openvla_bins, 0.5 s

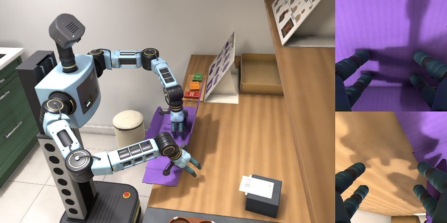R 88 229 1289, 43 50 75, -71 -32 63, 69, tips 18 -42 131, 19 43 131, -19 41 131, -19 -42 131. L 61 97 1523, 13 82 56, 21 -57 79, 57, tips 19 37 131, 19 -36 131, -19 -36 131, -19 36 131. Base. Camera 1838, -6 -82 -58

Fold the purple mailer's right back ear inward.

102 116 147 133 157 192 156 128 128 128 128 128 128 128 129 128 128 128 128 128 128 128 128 128 128 157 128 128 128 128 127 128 128 128 128 128 128 128 128 128 128
